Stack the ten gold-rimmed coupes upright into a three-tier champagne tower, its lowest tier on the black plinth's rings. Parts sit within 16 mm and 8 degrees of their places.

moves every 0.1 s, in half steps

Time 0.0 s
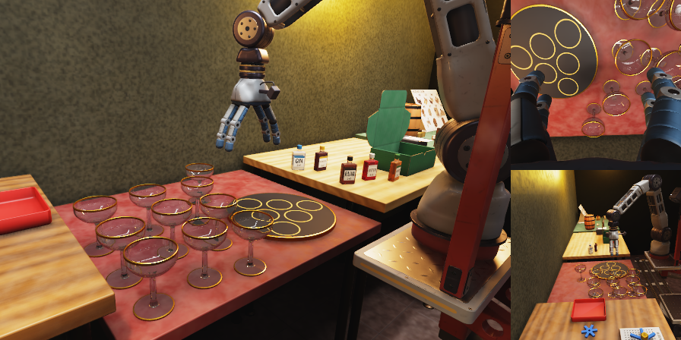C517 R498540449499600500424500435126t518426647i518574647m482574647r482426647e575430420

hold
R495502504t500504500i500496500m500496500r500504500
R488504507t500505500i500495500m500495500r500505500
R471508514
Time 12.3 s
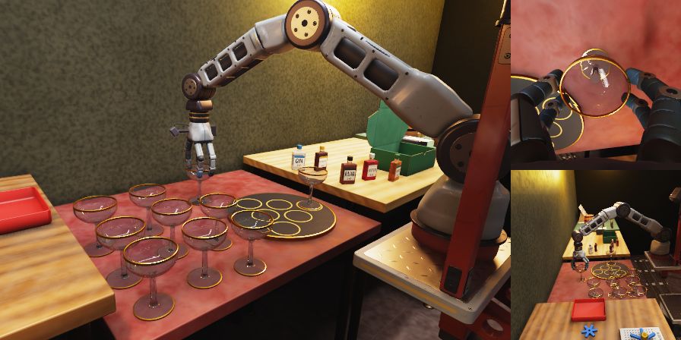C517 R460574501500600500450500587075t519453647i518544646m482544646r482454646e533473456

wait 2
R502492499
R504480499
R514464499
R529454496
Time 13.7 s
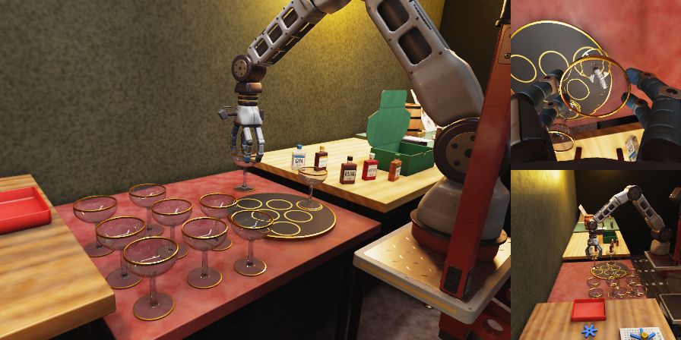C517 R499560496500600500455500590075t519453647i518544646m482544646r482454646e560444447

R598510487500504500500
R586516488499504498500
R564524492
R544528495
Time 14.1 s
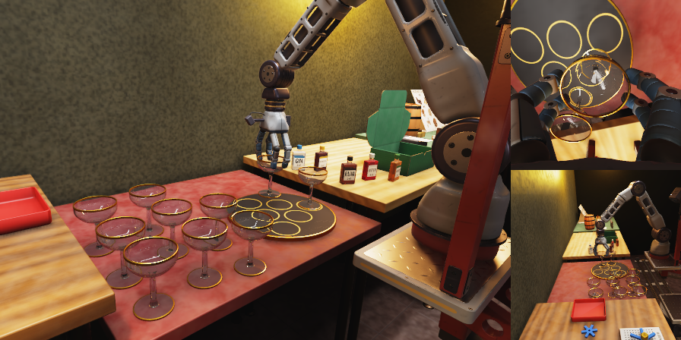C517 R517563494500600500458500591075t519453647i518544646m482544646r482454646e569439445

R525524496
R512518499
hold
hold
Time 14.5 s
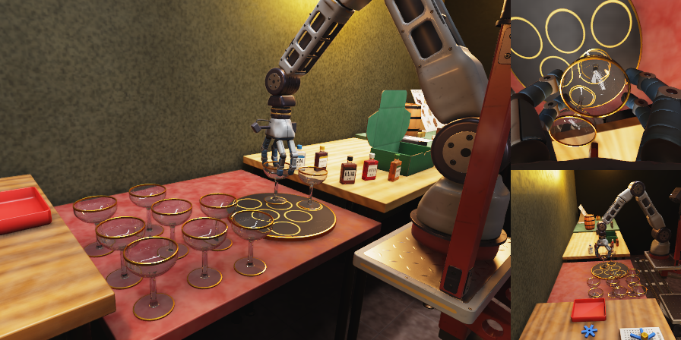C517 R520568493500600499458501591075t519453647i518544646m482544646r482454646e569439447

hold
hold
R507504500
R513510500
R516512501
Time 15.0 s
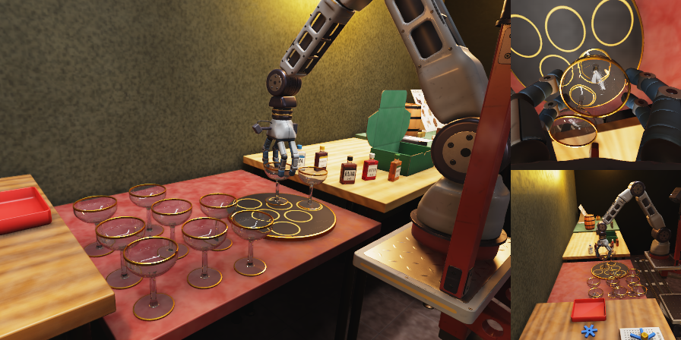C517 R522568493500600500458501591075t519453647i518544646m482544646r482454646e569439447

R512512499
R507510500
R501508502
R500504500
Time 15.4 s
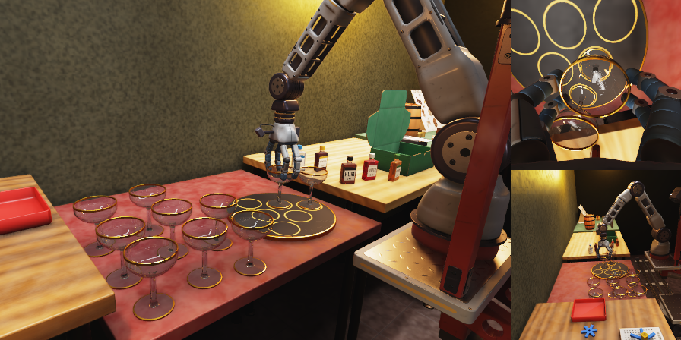C517 R523571493500600499458501591075t519453647i518544646m482544646r482454646e569440448

hold
hold
R500500500
hold
hold
hold
R500500500
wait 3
Rt499511500i501481498m501481498r501522498
R500502500t500505500i500491500m500491500r500511500
R500504500501500502500t501500500i500500501m500500501r500500501
Rt500499500i500501500m500501500r500499500
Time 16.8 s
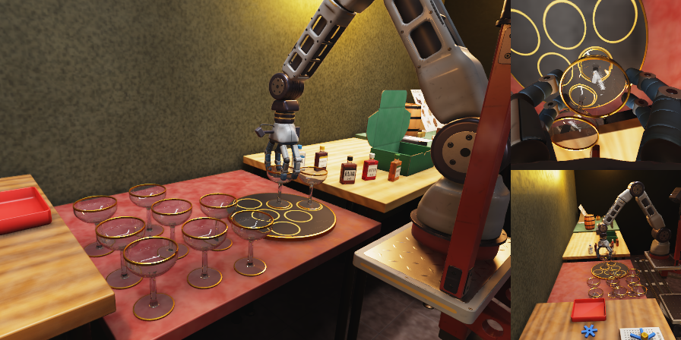C517 R523571493500600500458500591076t519452647i518545647m482545647r482453647e569440448

hold
Rt500499500i500501500m500501500r500500499
R500500500t500499500i500501500m500501500r500499500
R500492500t500495500i500506500m500506500r500495500
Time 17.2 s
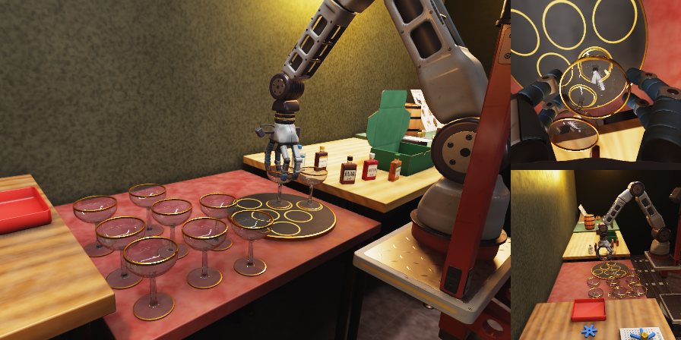C517 R523571493500600500458500591080t519451647i518546647m482547647r482452646e569440448

R499482498t499492500i500510500m500509500r500491500
R493466490t499490500i500512500m500511500r500490500
R486452481t499490500i500512500m500511500r500490500
R471448462500496500500m500508500r500493500
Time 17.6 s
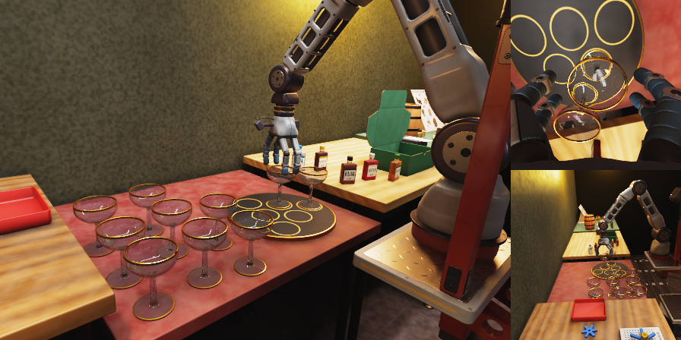C517 R522564491500600500458500591102t518440647i518558647m482558647r482441646e572437443

R460456443500490500500t500497500
R450468427500484500500
R443480418499480498500
R438492414499480498500
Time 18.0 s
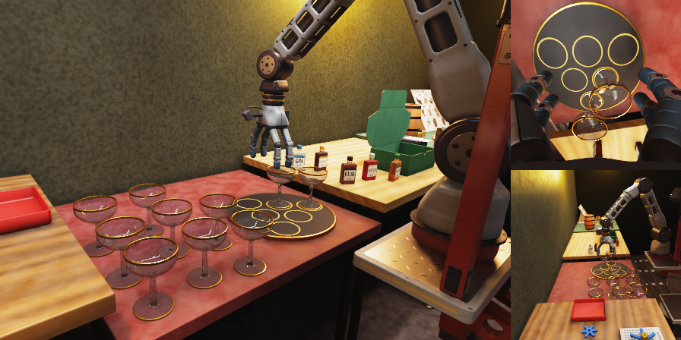C517 R511557476500600500448500586109t518437647i518562647m482562647r482437646e571434434

R438500414500480500500
R441506414498480501500
R440510413498478501500
R440512413498478501500
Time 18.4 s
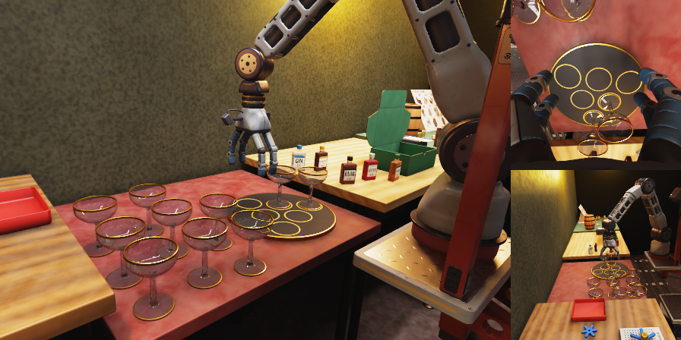C517 R498558457500600500436500576110t518437647i518562647m482562647r482437646e565435428

R439512416498480501500
R444512422500482500500
R450514430500484500500
R461514442498488501500
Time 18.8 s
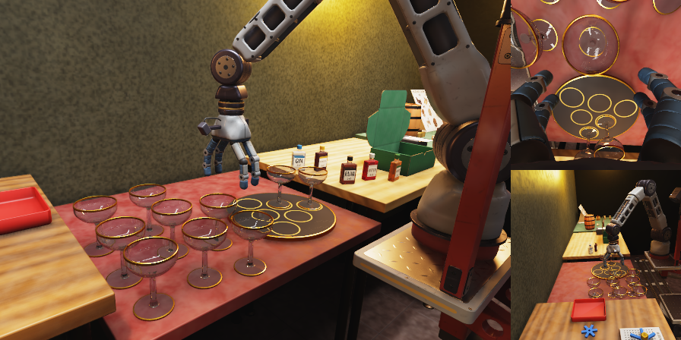C517 R486560440500600501426500567110t518437647i518562647m482562647r482437646e557438422

R469516456498494501500
R481514472
R489512486
R496506495
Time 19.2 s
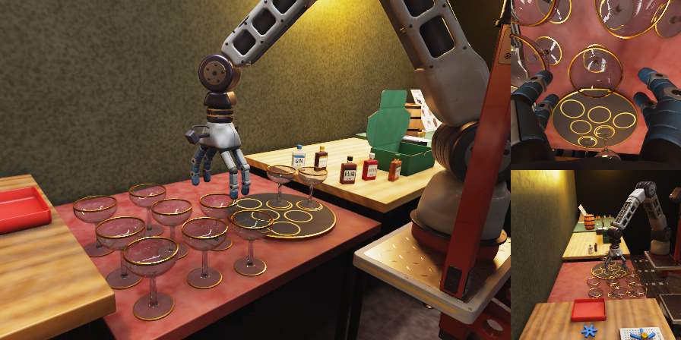C517 R482563433500600500424500565110t518437647i518562647m482562647r482437646e553440419

hold
R500500500
hold
R500502500t500503500i500499500m500499500r500502500
R500512500t500506500i500496500m500496500r500506500
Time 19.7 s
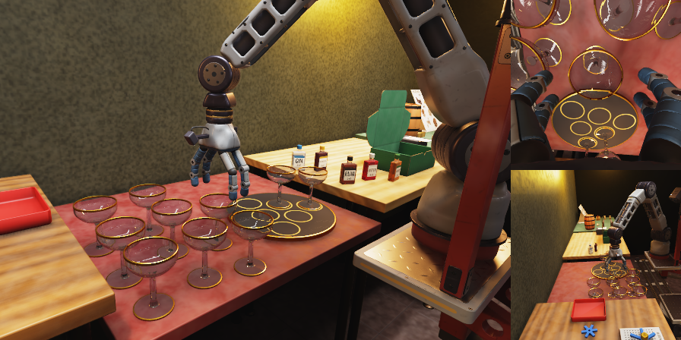C517 R482564433500600500424500565109t518437647i518562647m482562647r482438646e553441419

R499524498t500509500i500492500m500492500r500509500
R499538498t500510500i500490500m500490500r500511500
R502544499t500508500i500489500m500489500r500511500
R500536500t500506500i500489500m500489500r500511500
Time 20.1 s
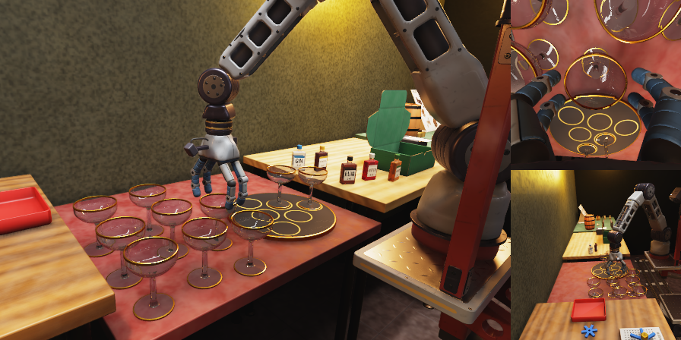C517 R481571433500600500424500565087t518449647i518552647m482552647r482449646e549443420

R500524500t500504500i500489500m500489500r500505500
R500512500t500505500i500496500m500496500r500505500
Rt500503500i500501500m500502500r500500501
Rt500501500i500493500m500493500r500510500
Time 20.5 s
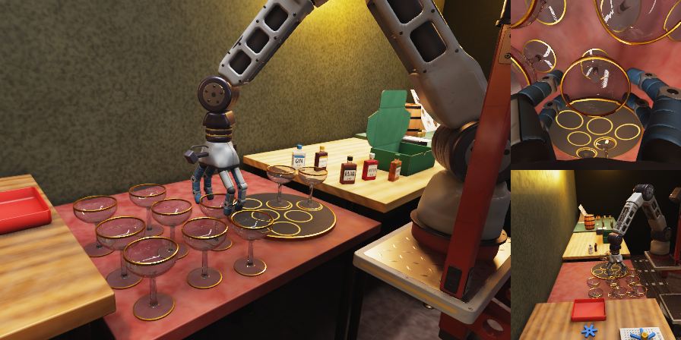C517 R481574433500600500424500565078t518452647i518547647m482548647r482453647e547445420

Rt500505500i500483499m500483499r500518499
Rt500510500i500476497m500476497r500524497
Rt500511500i500478497
Rm500480497
Ri500480498m500480498
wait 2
R503494500
R504482502500498500500
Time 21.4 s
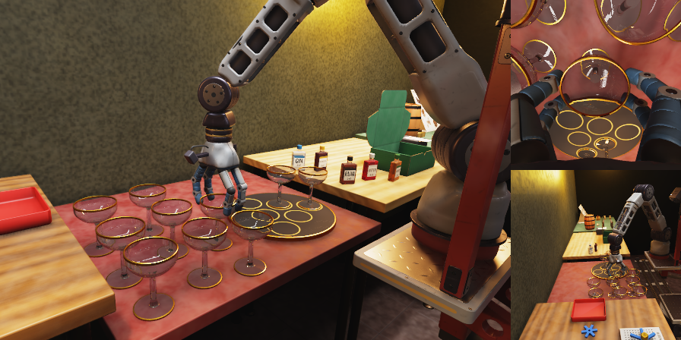C517 R482574433500600500424500565075t519453647i518544647m482544646r482454647e547444420

R512466509
R524454515500498500500
R543452528500490500500
R559458538500480500500
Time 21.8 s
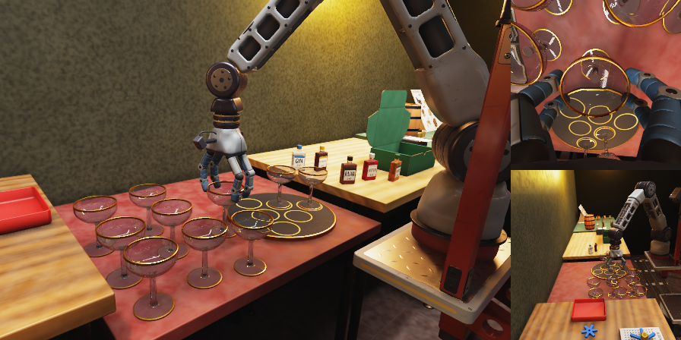C517 R487565436500600500421500562075t519453647i518544647m482544647r482454647e555439421

R570468547500472500500
R574478549500466500500
R576486551500466500500
R576492551502466499500
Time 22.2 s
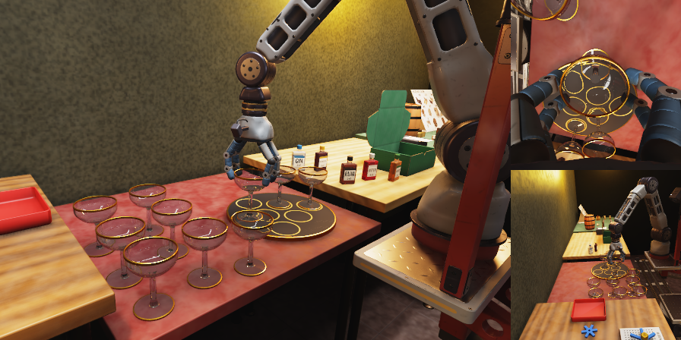C517 R502560447499600500409499542075t519453647i518544647m482544647r482454647e568433423

R577496552502464499500
R577498552499464498500
R578502551499466498500
R577506550502466499500
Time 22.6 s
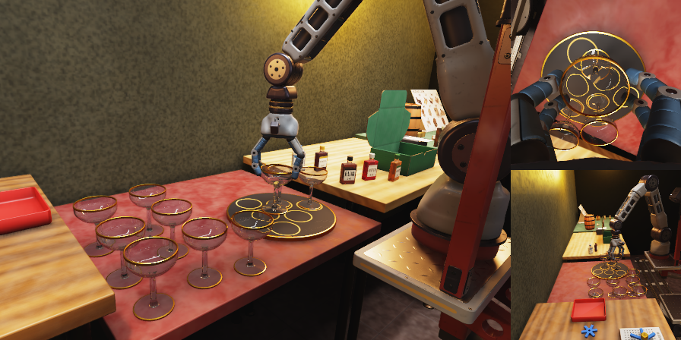C517 R519560458499600499401500517075t519453647i518544647m482544647r482454647e577430426

R572512546502472499500
R564516542502478499500
R551524534500488500500
R535526524500496500500
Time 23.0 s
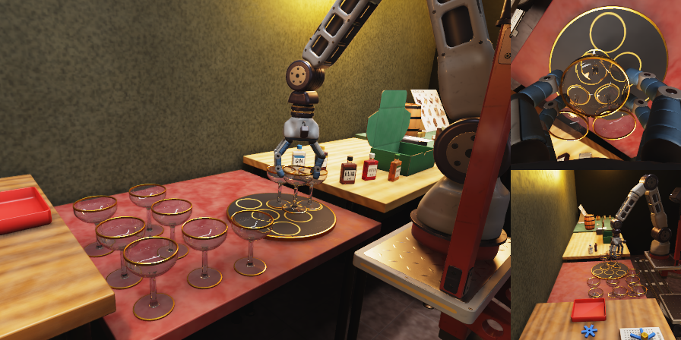C517 R533564467499600500400499501075t519453647i518544647m482544647r482454647e582430429

R520524513
R508516504
R501510502
hold
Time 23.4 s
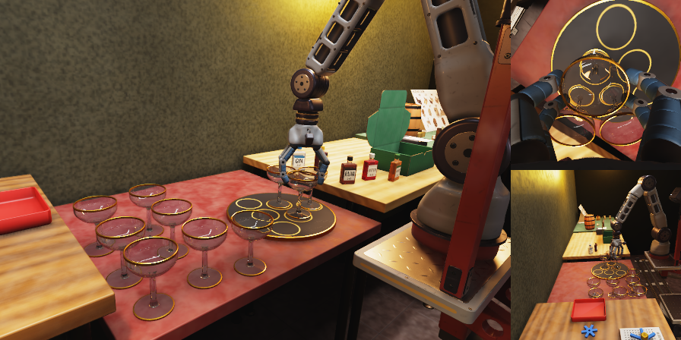C517 R535568469500600500400500500075t519453647i518544647m482544647r482454647e580431432

hold
R500498500
hold
R500504507
R501508514
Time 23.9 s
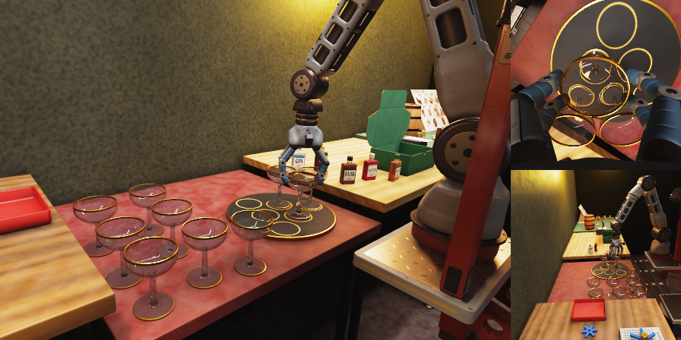C517 R536568470500600500400500500075t519453647i518544647m482544647r482454647e580431433

R499512516
R500510513
R499510508
R500506503
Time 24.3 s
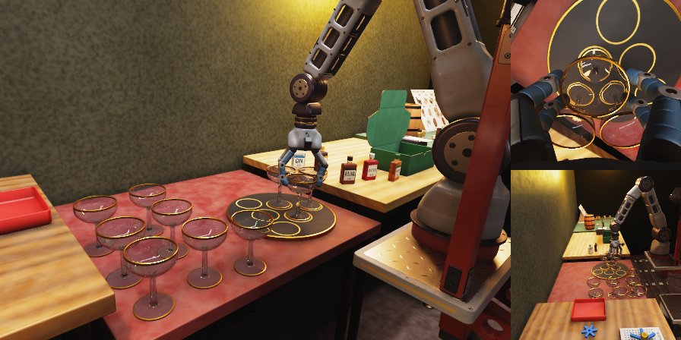C517 R535571472500600500400500500075t519453647i518544647m482544646r482454647e578432435

hold
hold
R500504500500498500500t500508500i500485499m500485499r500518499
Rt500503500i500495500m500495500r500506500
Rt500499500i500501500m500501500r500499500
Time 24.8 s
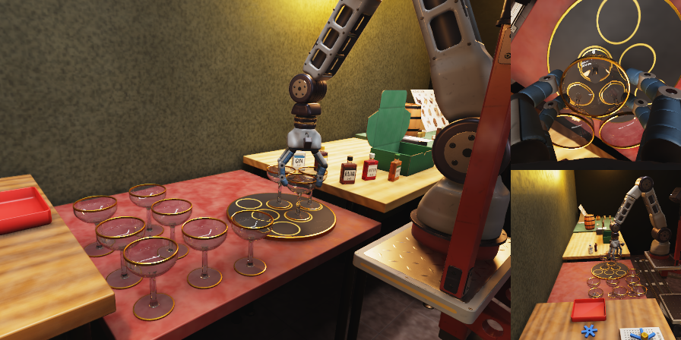C517 R535571472500600500400500500078t519451647i518545647m482546646r482452646e578432436

hold
Rt500499500
R502500499t500499500i500501500m500501500r500499500
R502492499t500497500i500503500m500503500r500497500
R500482497t500493500i500509500m500509500r500493500
R498462497t500491500i500512500m500511500r500491500
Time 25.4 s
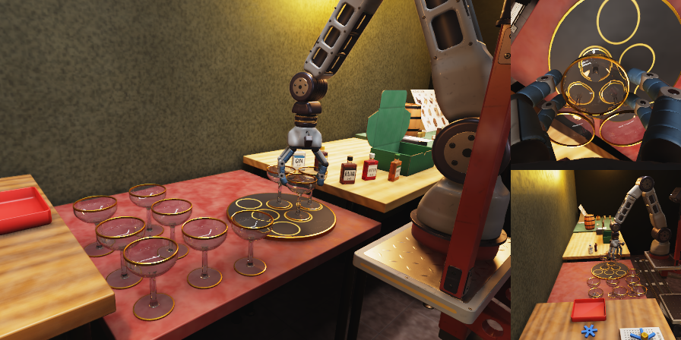C517 R535569472500600500400500500085t519448647i518549647m482549647r482449647e579432434

R494448492500502500500t500490500i500512500m500512500r500490500
R483450470500508500500t500491500i500510500m500510500r500491500
R469462446500516500500t500495500m500506500
R460478423500524500500t500499500
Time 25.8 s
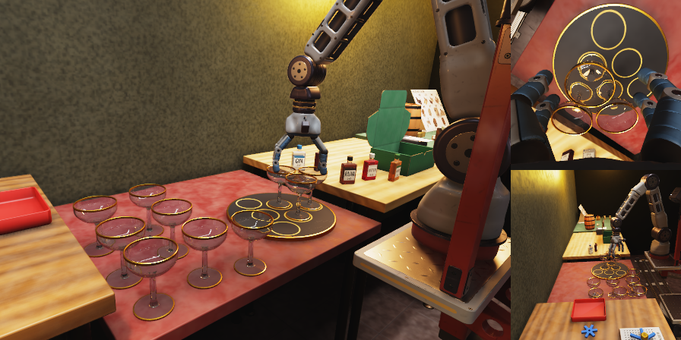C517 R532559466500600500400500506110t519437647i518562647m482562647r482438647e584428427

R453492410500530500500
R449502406500532500500
R448504404500534500500
R448506404500534500500
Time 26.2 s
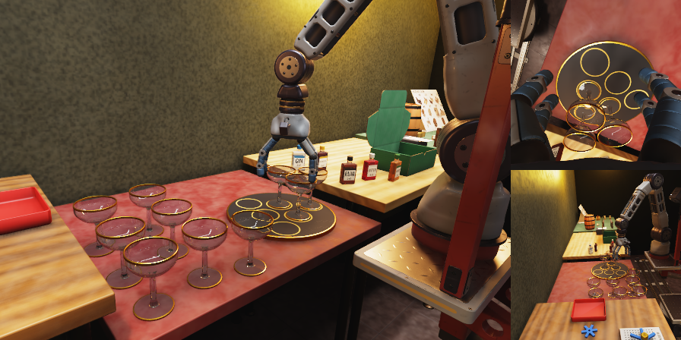C517 R521558446500600501404500529110t519437647i518563647m482563647r482437647e582428420

R449506406498534501500
R449504406498534501500
R449504406498532501500
R453506410498530501500
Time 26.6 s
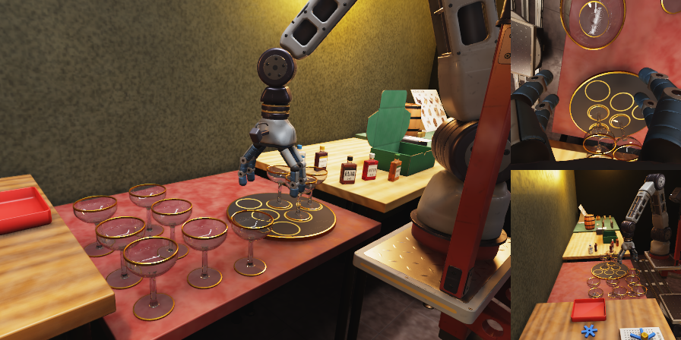C517 R511559425500600501414500552110t519437647i518563647m482563647r482437647e576429414

R458508421498526501500
R465512436498518501500
R474516452498512501500
R484518469
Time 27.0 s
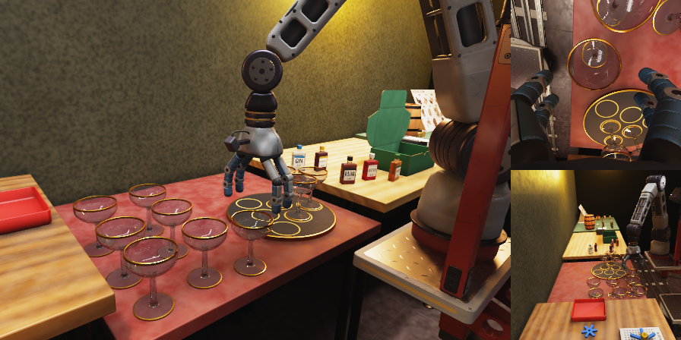C517 R503562411500600501423500564110t519437647i518563647m482563647r482437647e569432409

R492514486
R496508495
hold
hold
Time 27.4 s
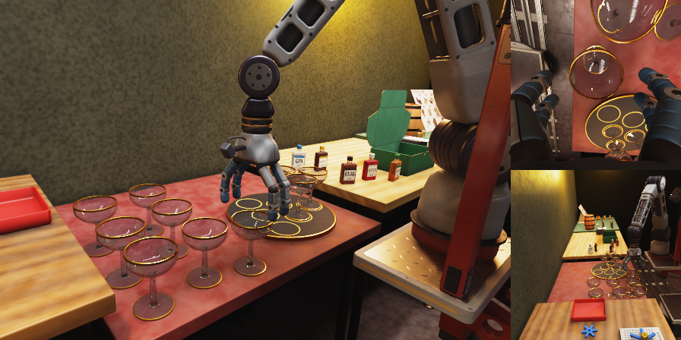C517 R502564409500600500423500564110t519437647i518563647m482563647r482437647e567432408

hold
R500512500t500505500i500497500m500497500r500503500
R499526498t500508500i500494500m500493500r500507500
R499538498t500511500i500491500m500490500r500510500
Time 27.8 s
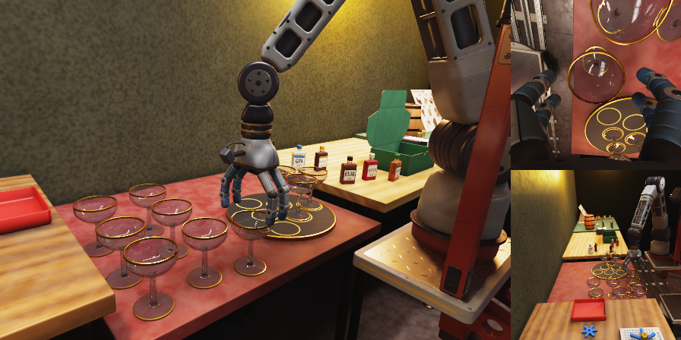C517 R502567409500600500423500564100t519443647i518559647m482558647r482442647e565433408

R500542500t500509500i500489500m500489500r500511500
R500536500i500489500m500489500r500511500
R500526500t500504500i500489500m500489500r500511500
Rt500504500i500490500m500495500r500505500
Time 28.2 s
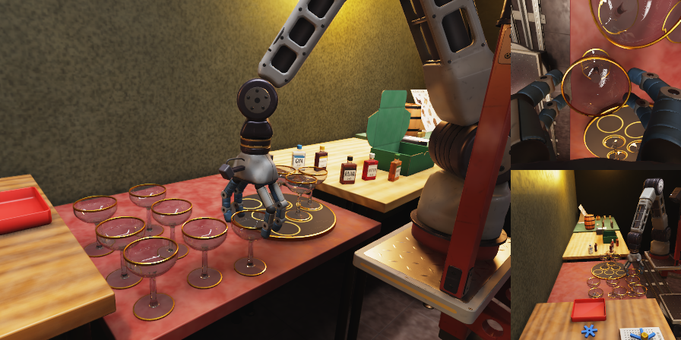C517 R502574409500600500423500564080t519451647i518547647m482547647r482453646e559436408

R501504502t500506500i500501500m500501500r500500501
Rt500507500m500501500r500500501
Rt500499500i500494500m500493500r500507500
Rt500503500i500482499m500483499r500515499
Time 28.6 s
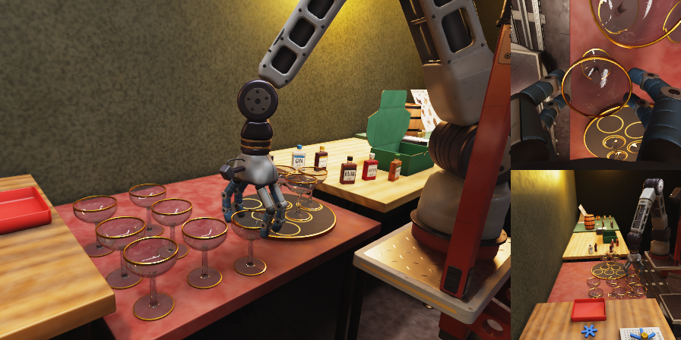C517 R502574409500600500423500564078t519454647i518548647m482547647r482453647e559436409

Rt500509499i500474497m500475497r500522497
Rt500511499r500523497
Rt499512499i500479498m500480498r500524497
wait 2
R500492500
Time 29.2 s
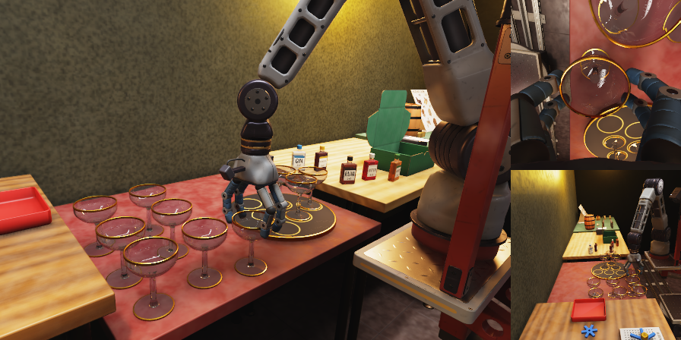C517 R502574409500600500423500564075t519454647i518545647m482544646r482453647e559436409

R500480503
R501464514
R503454530502502499500
R506450555502508499500
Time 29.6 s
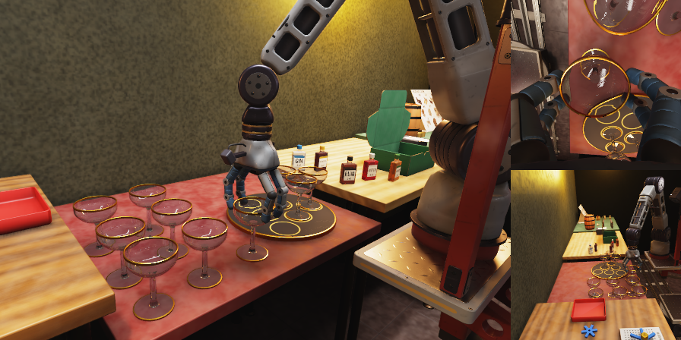C517 R502566413500600501424500565075t519454647i518545647m482544647r482453647e564434410

R509456578500514500500
R511468594500518500500
R511480602500520500500
R512490606500520500500
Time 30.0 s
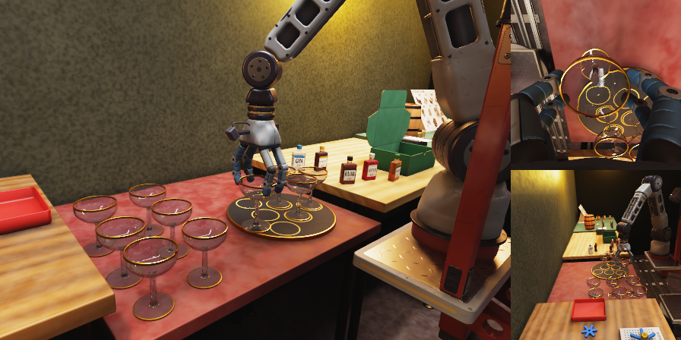C517 R505560434500600500434500575075t519454647i518545647m482544646r482453647e570432417

R512494606502520499500
R512500606502520499500
R514504605502520499500
R512510596500518500500
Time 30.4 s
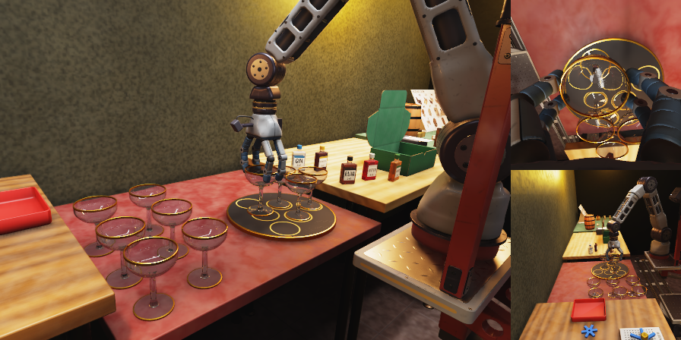C517 R507560457500600500446500584075t519454647i518545647m482544646r482453647e569433426

R509516586500514500500
R508524567503508500500
R506530545
R502526523
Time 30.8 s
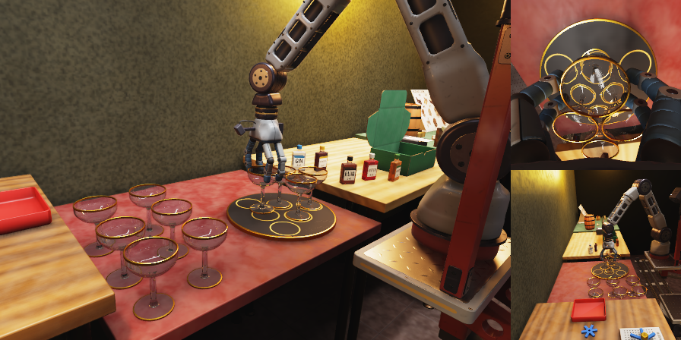C517 R509566470500600500450500587075t519454647i518545647m482544646r482453647e566436434

R501518512500500500500
R500508503
hold
hold
hold
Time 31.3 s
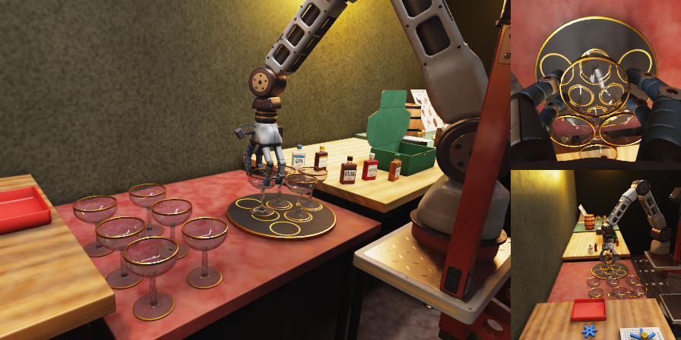C517 R509568471500600500450500587075t519454647i518545647m482544646r482453647e565438436

R507504502
R513508508
R514512509
R512512506
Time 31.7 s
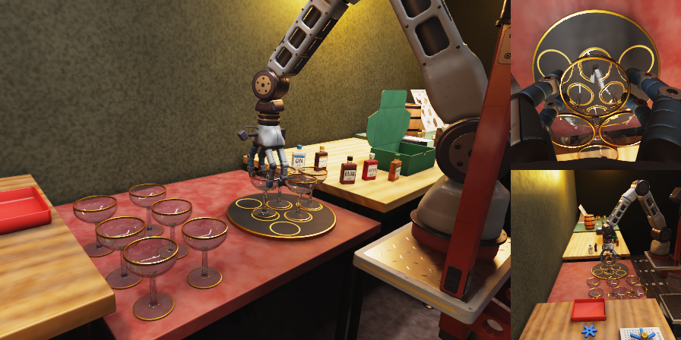C517 R511570472500600500450500586075t519454647i518545647m482544646r482453647e565438437

R507510502
R503506500
R500504500
hold
hold
R500500500
hold
hold
hold
R500500500
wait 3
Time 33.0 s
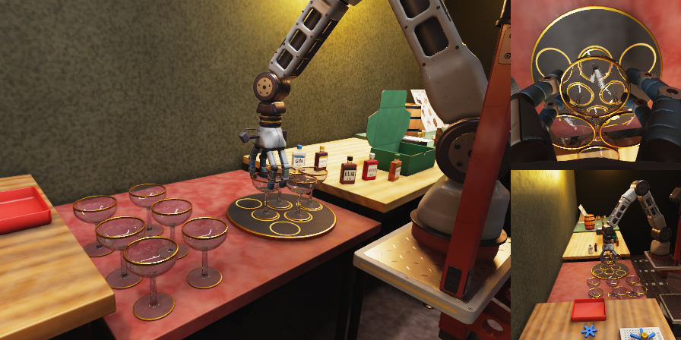C517 R512571472500600500450500587075t519454647i518545647m482544646r482453647e565438437

R500502500t500508500i500485499m500486499r500517499
R500504500t500502500i500496500m500496500r500505500
Rt500499500i500501500m500501500r500499500
hold
Rt500499500i500501500m500501500
R499500498m500501500r500499500
R499494498t500497500i500503500m500503500r500497500
R499482498t500493500i500508500m500509500r500493500
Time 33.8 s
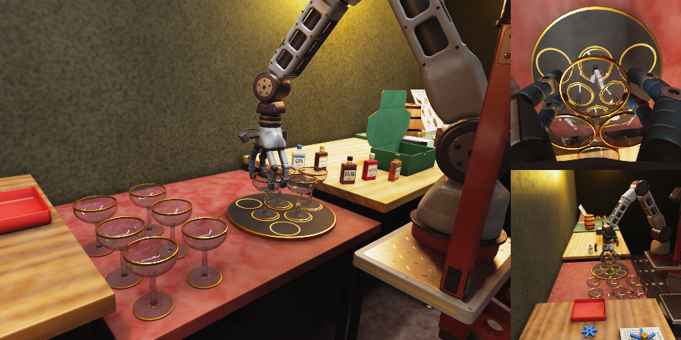C517 R512570472500600500450500586081t519451647i518548646m482547646r482450647e565438437

R496464491t500491500i500511500m500512500r500490500
R490452480t500490500i500511500m500512500r500489500
R483448460500494500500t500491500i500509500m500510500r500491500
R474454442500486500500r500495500
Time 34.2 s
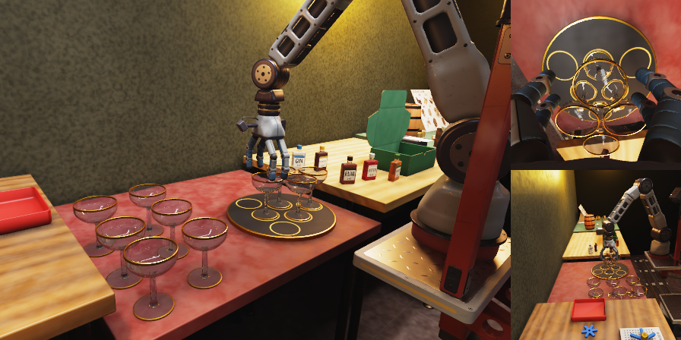C517 R510561467500600500448500586105t519439647i518560647m482560647r482438647e569435432

R465464424500478500500r500499500
R460478413499470498500t499500500
R459492406499468498500
R456500405498468501500
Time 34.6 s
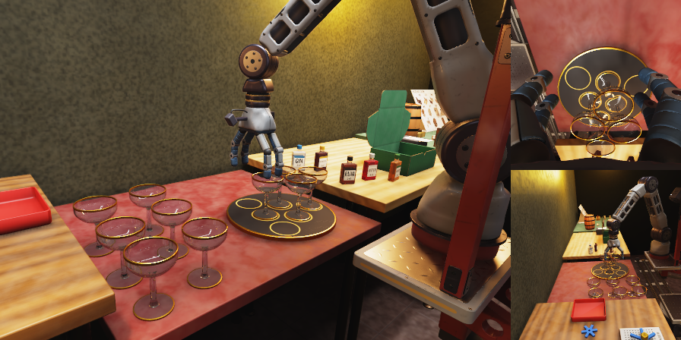C517 R502556449501600501432500574110t518437647i518562647m482563647r482437647e569433423

R456504405498466501500
R456508405498466501500
R458510404500468500500
R459510406500468500500
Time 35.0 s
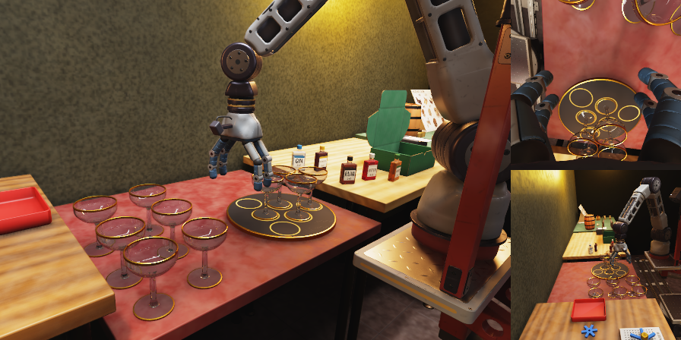C517 R492557428500600501416500555109t518437647i518562647m482563647r482437647e563434416

R459510406498468501500
R459512408497468500500
R461512414497470500500
R465514424498476501500
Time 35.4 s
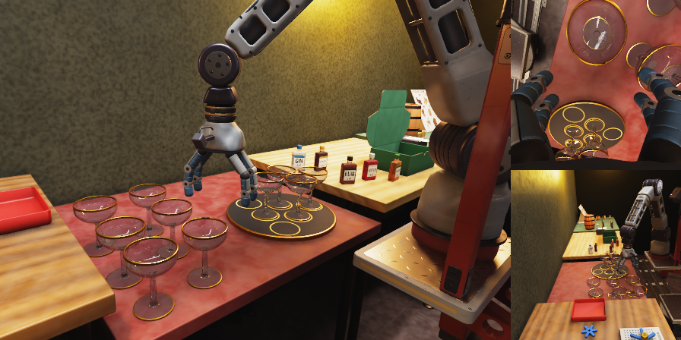C517 R484560409501600500406501534109t518437647i518562647m482563647r482437647e556438408

R472512436498484501500
R478514451500492500500
R487514470
R494512485
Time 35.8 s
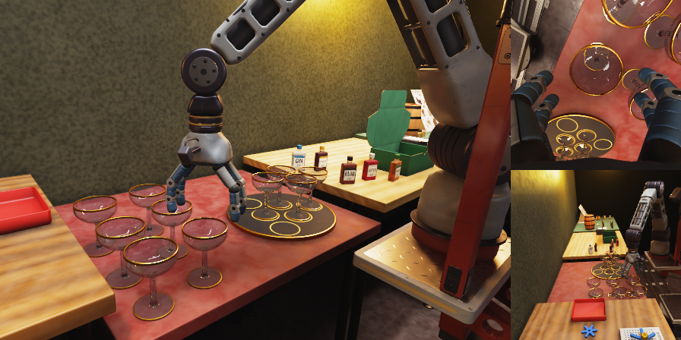C517 R479563398501600501404500526109t518437647i518562647m482563647r482437647e552441403

R496506495498500501500
hold
hold
hold
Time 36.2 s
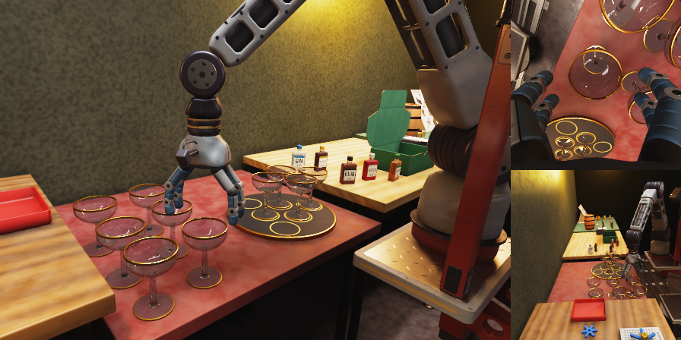C517 R479563397500600500404500526109t518437647i518562647m482563647r482437647e551441403

R502512499t500504500i500497500m500497500r500503500
R500526497t500507500i500493500m500493500r500506500
R500540497t500510500i500490500m500490500r500509500
R502544499t500509500i500489500m500489500r500510500
